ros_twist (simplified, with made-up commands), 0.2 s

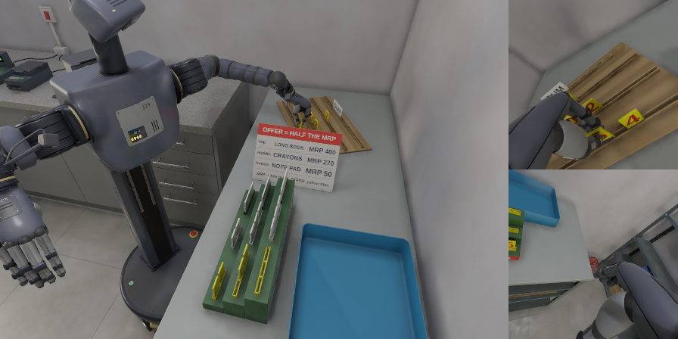R 369 -359 1155, 0 0 -100, 98 -17 0, 96, tips 15 -12 123, 21 106 124, 4 106 125, -13 107 122, -28 104 102. L 257 643 919, 1 2 -100, -61 -79 -2, 0, tips 15 -39 124, 24 -52 126, 6 -54 125, -10 -40 63, -21 -39 57. Base. Camera 884 -344 1641, -51 55 -66, 74 67 -1

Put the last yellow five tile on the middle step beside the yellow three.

right_twist: {linear: {x: 0.000, y: 0.000, z: 0.000}, angular: {x: 0.00, y: 0.00, z: 0.00}}
right_gripper: {position: 0.096}
right_thumb: {thumb_x: 0.000, thumb_y: 0.000, thumb_z: 0.000}
right_index: {index_x: 0.000, index_y: 0.000, index_z: 0.000}
right_middle: {middle_x: 0.000, middle_y: 0.000, middle_z: 0.000}
right_ring: {ring_x: 0.000, ring_y: 0.000, ring_z: 0.000}
right_little: {little_x: 0.000, little_y: 0.000, little_z: 0.000}
left_twist: {linear: {x: 0.007, y: -0.014, z: 0.204}, angular: {x: 0.00, y: 0.00, z: -0.04}}
left_gripper: {position: 0.000}
left_thumb: {thumb_x: 0.000, thumb_y: 0.000, thumb_z: 0.000}
left_index: {index_x: 0.000, index_y: 0.000, index_z: 0.000}
left_middle: {middle_x: 0.000, middle_y: 0.000, middle_z: 0.000}
left_ring: {ring_x: 0.000, ring_y: 0.000, ring_z: -0.012}
left_little: {little_x: 0.003, little_y: 0.000, little_z: -0.006}
cmd_vel: {linear: {x: 0.000, y: 0.000}, angular: {z: 0.00}}
